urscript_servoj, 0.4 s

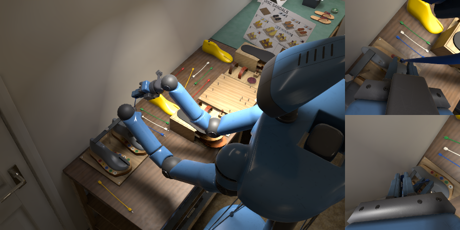R joints -19 43 99 -3 -90 -113, 721 -3 1119, 76 21 -61, -42 -55 -72, 11. L joints -8 45 76 27 -100 -45, 703 34 979, 24 -48 -85, -88 -47 1, 28. Torso joints 602. Base. Camera -121 832 2285, 40 -54 -75, -80 -60 0
servoj([-0.3361, 0.7531, 1.7263, -0.0486, -1.5689, -1.9640]) # right
rq_move(226) # right
servoj([-0.1314, 0.7828, 1.3277, 0.4631, -1.7473, -0.7782]) # left
rq_move(179) # left
set_torso([0.602])
set_base([0.000, 0.000, 0.0000])

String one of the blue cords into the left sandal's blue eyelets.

rq_move(255) # right
servoj([-0.1259, 0.7831, 1.3268, 0.4683, -1.7525, -0.7895]) # left
rq_move(255) # left
set_base([0.000, 0.000, 0.0002])
